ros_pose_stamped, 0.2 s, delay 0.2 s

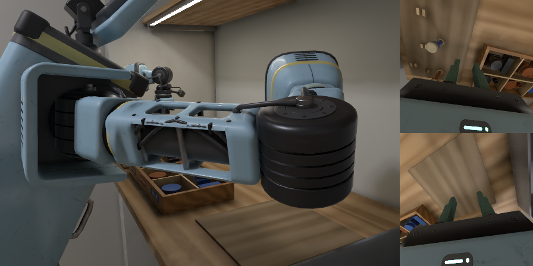R 441 -341 141, 0 0 -100, -35 -94 0, 48. L 489 355 143, 0 -1 -100, -13 -99 1, 31. Base. Camera -32 -761 358, 51 84 -19, 85 -53 -4
right_pose: {position: {x: 0.4410, y: -0.3411, z: 0.1408}, orientation: {x: 0.984, y: -0.180, z: 0.001, w: 0.001}}
right_gripper: {position: 0.0482}
left_pose: {position: {x: 0.4890, y: 0.3548, z: 0.1428}, orientation: {x: 0.998, y: -0.063, z: 0.000, w: 0.003}}
left_gripper: {position: 0.0308}
base: {forward: 0.0000, left: 0.0000, turn_left: 0.000}

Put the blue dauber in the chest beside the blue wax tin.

right_pose: {position: {x: 0.4412, y: -0.3411, z: 0.1400}, orientation: {x: 0.984, y: -0.180, z: 0.000, w: 0.002}}
left_pose: {position: {x: 0.5072, y: 0.4342, z: 0.1308}, orientation: {x: 0.998, y: -0.062, z: 0.000, w: 0.001}}
base: {forward: 0.0000, left: 0.0003, turn_left: 0.000}
